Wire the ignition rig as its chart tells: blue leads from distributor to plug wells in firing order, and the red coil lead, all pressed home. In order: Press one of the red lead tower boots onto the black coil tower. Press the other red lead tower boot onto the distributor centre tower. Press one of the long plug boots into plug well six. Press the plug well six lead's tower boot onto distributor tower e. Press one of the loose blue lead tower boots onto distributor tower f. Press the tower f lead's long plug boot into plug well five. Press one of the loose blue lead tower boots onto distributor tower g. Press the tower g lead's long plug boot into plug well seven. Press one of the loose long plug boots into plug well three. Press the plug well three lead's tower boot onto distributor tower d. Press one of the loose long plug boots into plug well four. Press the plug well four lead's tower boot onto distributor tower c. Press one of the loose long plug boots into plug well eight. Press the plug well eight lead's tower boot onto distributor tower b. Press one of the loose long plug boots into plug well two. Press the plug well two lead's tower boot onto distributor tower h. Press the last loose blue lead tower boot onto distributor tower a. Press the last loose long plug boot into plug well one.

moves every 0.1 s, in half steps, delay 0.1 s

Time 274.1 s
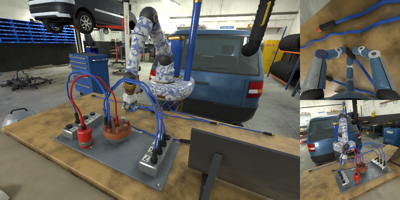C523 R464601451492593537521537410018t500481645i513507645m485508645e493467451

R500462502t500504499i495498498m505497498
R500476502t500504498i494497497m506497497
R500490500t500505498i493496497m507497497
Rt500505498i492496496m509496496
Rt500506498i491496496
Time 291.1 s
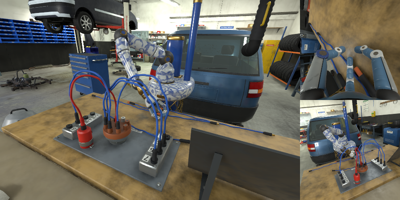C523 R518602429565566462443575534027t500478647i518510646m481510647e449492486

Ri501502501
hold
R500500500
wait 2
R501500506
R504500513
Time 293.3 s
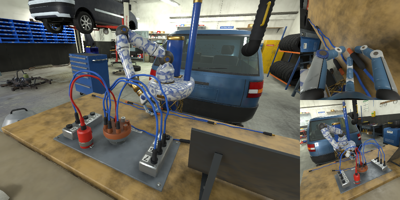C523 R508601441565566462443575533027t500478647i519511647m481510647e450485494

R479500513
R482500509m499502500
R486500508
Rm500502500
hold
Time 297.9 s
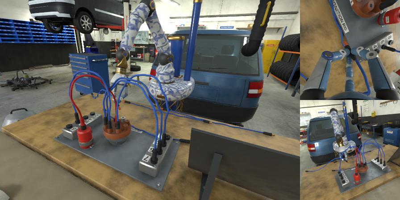C523 R446573417480592466406473479007t500491645i511505646m488505646e493451476

R418478459513480551500
R424484460513484543500
R431494463510488534500
R439508469508494524500t500506497m521495488
R446518474505498515500
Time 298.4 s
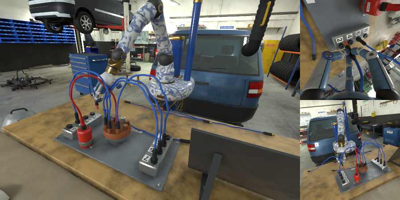C523 R425568406453583469427444461007t500491645i511505646m488505646e499458458

R457522478
R468520486
R479514492
R487510494
hold
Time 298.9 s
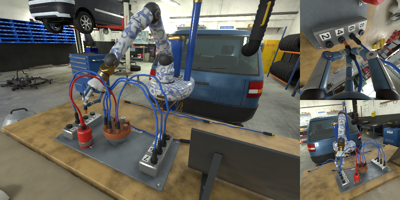C523 R416572401450581471429442460007t500491645i511505646m488505646e495464453

hold
R500500502
Rt500506498i479494488m523496488
hold
R498504502506498499500t500505497m523496487
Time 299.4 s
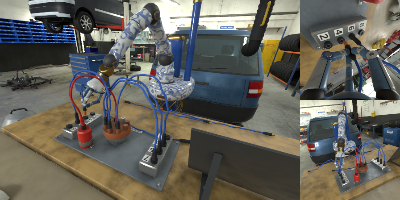C523 R416573401449581471430441460009t500491645i512505646m486505646e495464453

R498508502511498498500t500505497
R496512501513500498500
R496510501512502500500m524497486
Rt500504498
R500500500502500500500
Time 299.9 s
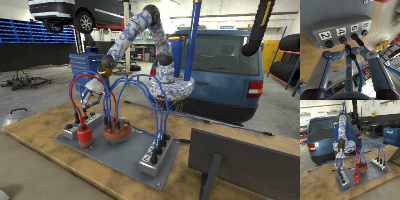C523 R415575401450584478429446455009t500491645i512505646m486505646e495467449

hold
Ri478494487m525497487
hold
R502502498t500503499
R502506498m525497486
R500508500
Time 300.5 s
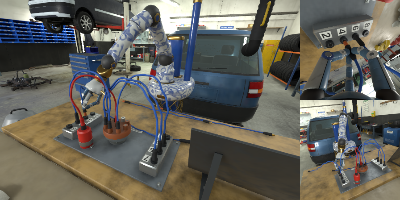C523 R415576401450584478429446455009t500491645i512505646m486505646e495467449

R496506501
R494506501
R496508501
R498510500i477494487
R500510500
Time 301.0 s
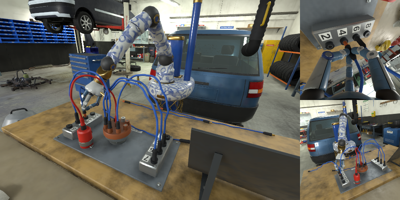C523 R414578401450584478429446455009t500491645i512505646m486506646e494469448

R500510500
R502510500
R502514500
R500516500
R500518500i477494486
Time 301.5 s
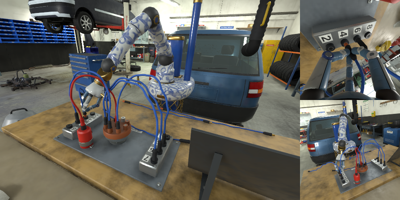C523 R415580401450584478429446455009t500492645i512506646m486506646e494470447

R498514500
hold
R498510500
hold
Rm524495487
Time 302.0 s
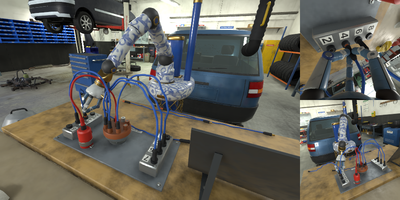C523 R415581401450584477429445455009t500492645i512507646m486507646e494470447

hold
R498508500t500501500i483494491m519496491
R498504500i494498498m507499498
R498498498t500499500i500501500m500501500
R496496497t500499500i501501500m499501500
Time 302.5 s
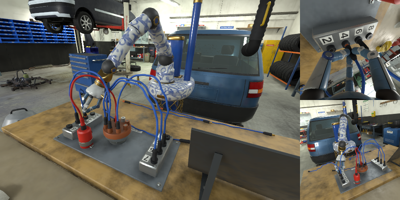C523 R415581401450584478429446455010t500491645i513507646m485507647e494470447

R492494497t500498500m499501500
R491490496t500498500i501502500m499502500
R491490496t500499499m499502499
R492492497i501502499
Ri500500499
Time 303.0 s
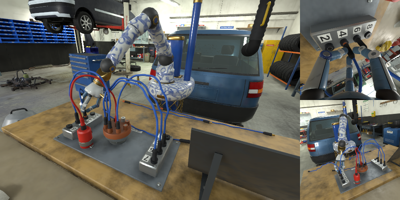C523 R413579401451584478429446455018t500484646i515508646m483508646e493470448

Rt500505497i499499500m501499500
Rt500506497
Rt500507496
Rt500501500i499500501m502501501
Rt500499501i497499501m504500501
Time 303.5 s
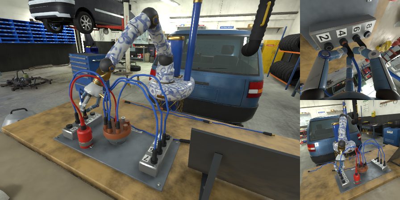C523 R413579401451584478429446455018t500484646i514508646m484508646e493470448

Ri496498500m504499500
Ri495497500m505497500
Rt500506497i493496496m507496496
Rt500517492i481490488m519490488
Rt500526485i471484476m529484477
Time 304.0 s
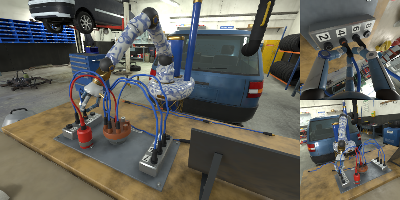C523 R413579401450584478429446455014t500483646i512506647m487507647e493470448

Rt500527484i469483474m532483474
hold
Ri470482474m531482474
hold
hold
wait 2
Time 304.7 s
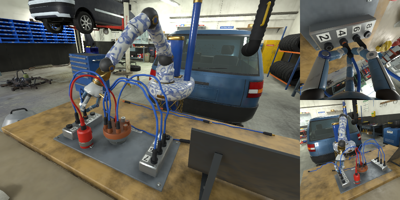C523 R413579401451584478429447454012t500485646i511506646m488507646e493470448

R500504500497500504500
R500510500497500508500
R500516500
R500520498499500504500
R498524498
R498526500t500522487
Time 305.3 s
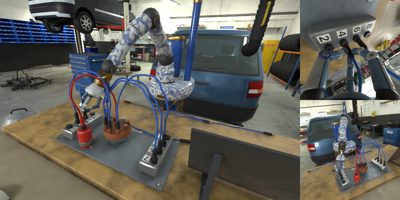C523 R414580401448582477431443455012t500486644i511508646m488508646e495471445

R498520500
R498516500t500523486
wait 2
R498512500t500512494i483489489m517489489
R498510498t500499500i499500500m501500500
R498506498i501500500m499500500
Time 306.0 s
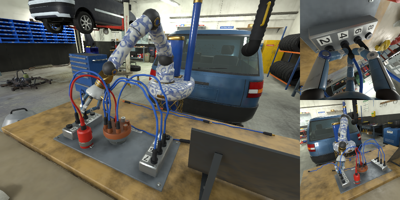C523 R414582401447582477431443455014t500486644i511509646m487510647e495472445

R498502498t500498500i501500500
R498496500t500498500i501500499m499500499
R498494500500500502500t500497500i502501499m499501499
Rt500496500i503501499m498502499
R502496500i502501500m498501500
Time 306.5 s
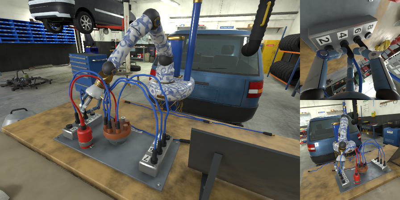C523 R413581401447582477431443455020t500482644i514510646m485511646e496471445

R506496501
R509494504t500499502i503501501m498500501
R519490507i503501501m498500501
R528486515m498500500
R530480528504498499500t500499501i502500500
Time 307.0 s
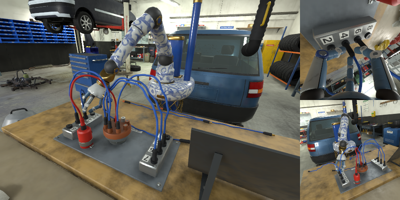C523 R417579402447581477431442455025t500480646i517511647m482511647e499468446

R527478539511494498500
R514480557519490497500t500499500
R495484570527486497500
R474494589538480495500
R456504600544476492500
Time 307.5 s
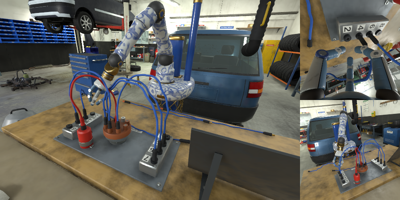C523 R419575419451586488436455438027t500479646i519511646m481511646e499461454

R444508606546472490500
R440508607547470486500
R440510609548470484500
R440510609546470484500
R440512609544470482500
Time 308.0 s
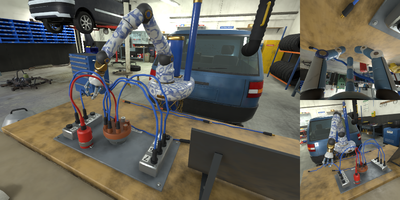C523 R405578449463592514455495411027t500478646i519511646m481511646e482463463

R440512609544470480500
R440512609545470478500
R440512609543470475500
R440512609541472473500
R442514607539472473500
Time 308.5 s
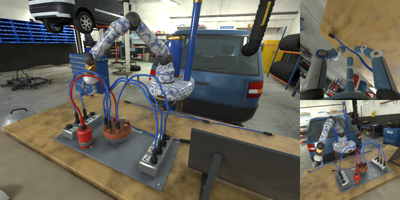C523 R389581479476588541485538409027t500478646i519511646m481511646e466474470

R445518600538474472500
R449522590533476473500
R458528574526482478500
R469534557519486485500
R479538535514490490500
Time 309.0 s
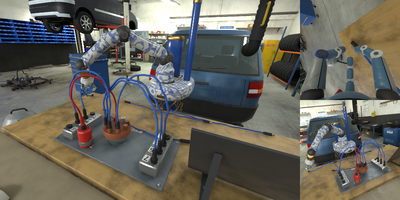C523 R378588502486579559513561422027t500478646i519511646m481511646e453490475

R489534518507494495500
R495526507
R500518502
R500510498
hold
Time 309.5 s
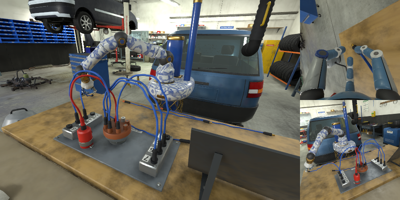C523 R376594505486578561517563424027t500478646i519511646m481511646e450496475

hold
hold
R506500501487498496500
R512500500473494491500
R516498501467492490500
R514498499467494492500
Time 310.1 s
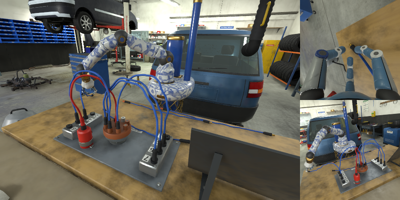C523 R378594504487585551521552418027t500478646i519511646m481511646e450490482

R508498499479496494500
hold
R500498500498500500500
hold
R500500500
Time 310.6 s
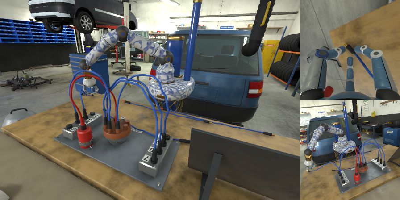C523 R380594504489591540524541412027t500478646i519511646m481511646e451486487

R498504500498500500500
R496506499
R496506501498500500500
R495508503496500499500
R495510503496498499500
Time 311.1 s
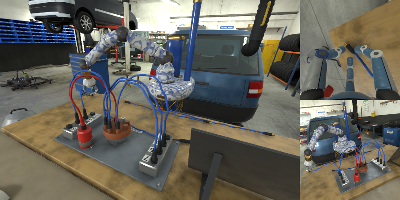C523 R379595504489592538524540412027t500478646i519511646m481511646e450488489

R495510503
R496510501498498500500
R496510501496500499500
R498512502
R500512502
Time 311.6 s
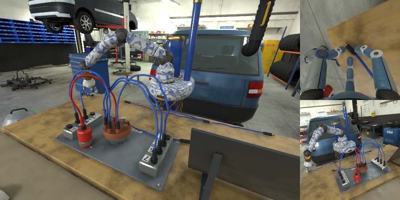C523 R378598505489593536525537411027t500478646i519511646m481511646e448490490

R500510500
R500510502
R500512502
R500512502
R500510500
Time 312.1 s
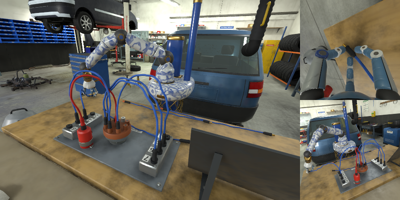C523 R378601505489593535525537411027t500478646i519511646m481511646e447492490

R500510500
R500498500
Rm499501501
hold
R500500500
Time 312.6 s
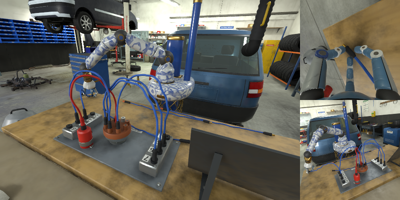C523 R377602505489593535525537411028t500478646i519511646m481511646e447492490

hold
hold
hold
R504500503t500499500i496498500m504497500
R506502503i492495500m509495500
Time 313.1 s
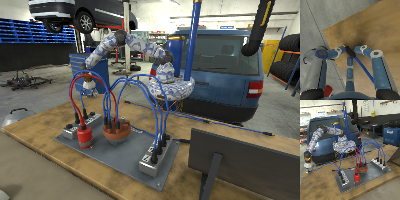C523 R377602505489593535525537411027t500478646i519511646m481511647e447492490

R504508503t500502500i498499499m502499499
R500514500t500506498i496498497m504498496
Ri498499497m502499497
hold
R502510500
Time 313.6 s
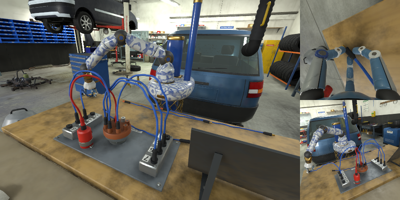C523 R378602505489593536525538411019t500479646i514508644m486508645e447492490

hold
Ri498499500
hold
R502510498498500498500
hold
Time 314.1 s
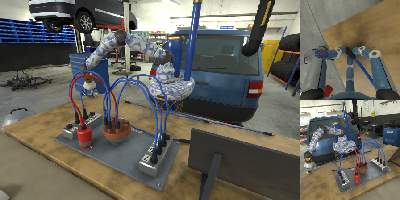C523 R378603505489593536525538411019t500479645i514508645m486508645e447492490

hold
R502494500
R502476500
R500462500
R500460500t500504499i495498498m505498499
R498476500t500504499i494497497m506497498
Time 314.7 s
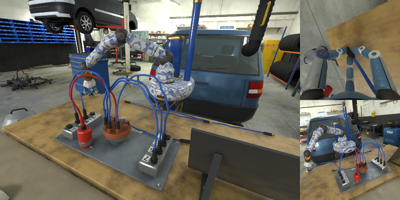C523 R378597505489593536526537411017t500483645i514508645m486508644e449488491

R498492500t500505498i492497496m507497497
Rt500506498i491496496m509496496
Rt500506498i490496496m510496496
Rt500507497i489496495m511496495
Rt500507497i488495494m512495494
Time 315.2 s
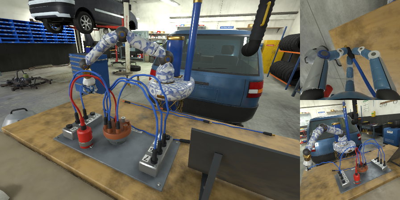C523 R378595505490593535526537411014t500485645i512507645m487507645e449488491

Rt500508496i487495493m513495493
Ri486494492m514494492
Rt500508496i485494492m515494492
hold
Ri485495492
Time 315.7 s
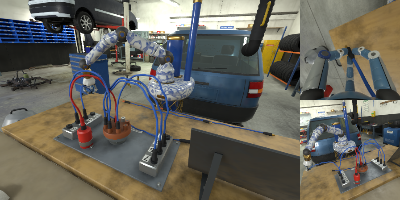C523 R378595505490593535526537411012t500486644i512507645m488507645e449488491

hold
Rm516495492
Ri485495492
hold
hold
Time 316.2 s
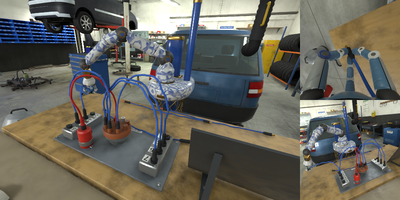C523 R378595505490593535526537411012t500486644i512508645m488508645e449488491

Ri484495492
hold
R502498498
R505494497i484495491
R508490489498502502500t500507497m517495491
R516484479495506503500
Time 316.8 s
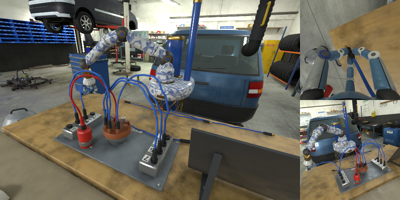C523 R378594505490593535525537411012t500487644i512508645m488508645e450486491

R529480465493508505500
R539478452490512508500t500506497
R549476440490514508500i483496491
R555476431488516508500
R558478425486518510500m518495491
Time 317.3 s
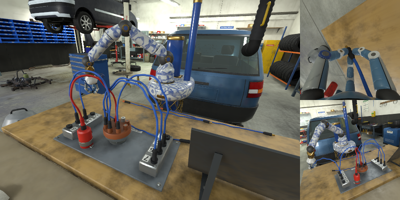C523 R388589492486595529514531406012t500487644i511509645m488508645e458475485

R560478425486520510500m517495491
R560478425484520509500
R560478425484518507500m518495491
R560478425484518507500
R561478424484518507500t500505497
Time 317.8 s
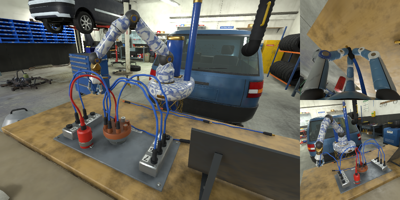C523 R403583472481596519495518402012t500487644i511509645m488508645e471464478

R561478424484518507500m518496490
R560478425485520505500
R558478425485520505500i482496491
R560478425485518505500m517496491
R560478425485518505500t500504498
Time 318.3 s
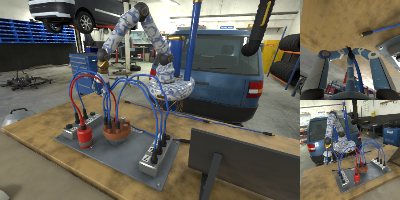C523 R419577451477597509476503403012t500487644i511509645m488508645e485457472

R560480425483518505500i482496490m517497491
R560480425483518505500
R558478425483518505500m518497491
R561478424483518503500
R561478424483518503500i483496491
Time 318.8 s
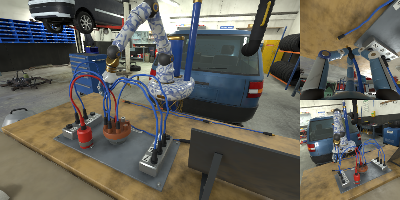C523 R434571430472596499460487409012t500487644i511509644m488509645e497453468

R560478425483520503500
R558478425483518503500
R558478425483518503500
R558478425481518503500m518496490
R561478424481518503500
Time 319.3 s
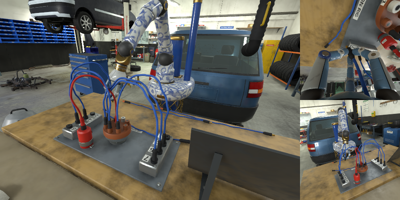C523 R450566410468594489446473421012t500487644i511509644m488509645e509452464

R560478425481518503500
R560480425482518501500m518497491
R560478425482516501500
R558480425482516501500
R556484429482516501500
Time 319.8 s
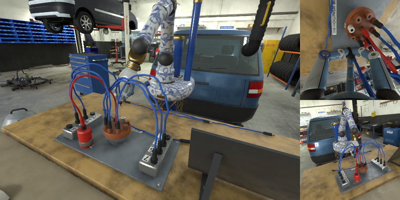C523 R466560389464591479434460436012t500487644i511509644m488509645e520453459

R546490435484514501500
R534502445486512499500
R522514455490508500500t500503499
R508526467492504501500
R498534477496502499500
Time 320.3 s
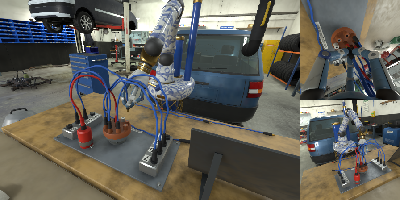C523 R475560373461588473428452449012t500487644i511509644m488509645e526459451

R492534486
R491528492
R493520495
R496512497
hold
